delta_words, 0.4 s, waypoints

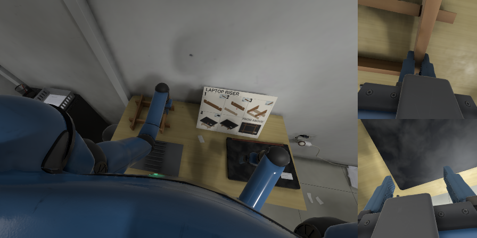R 381 722 153, 6 99 9, 96 -4 -29, 94. L -92 773 516, 0 100 0, 98 0 -17, 14. Base. Camera 1603, 0 86 51, 100 0 0

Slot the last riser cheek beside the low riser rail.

R right 0 L down 23 near 1 tipaway 0 close 14 B500500500
